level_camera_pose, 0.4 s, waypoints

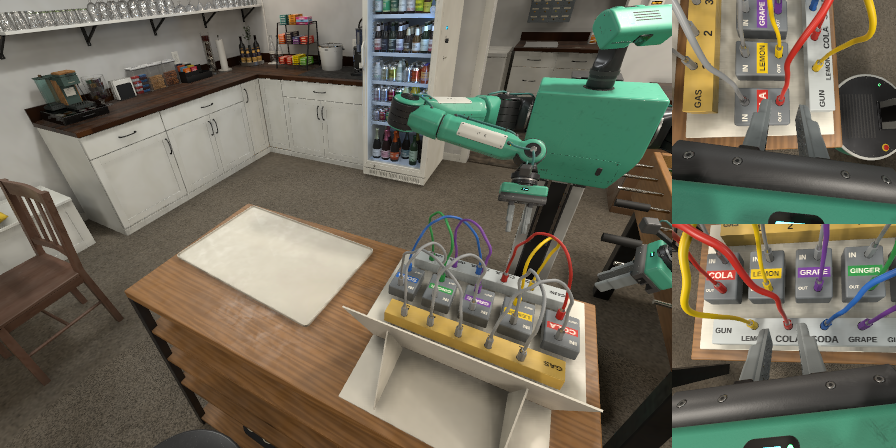R 463 569 754, -22 79 -57, -94 -1 35, 27. L 567 568 546, -48 79 38, 63 1 78, 27. Base. Camera 775, -3 57 82, 100 5 0
R616642438478579443406499535027 L642642386452579538563501578027 B500500500

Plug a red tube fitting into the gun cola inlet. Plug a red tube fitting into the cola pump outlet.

R616619439478579443406500535027 L642618386452579538563501577027
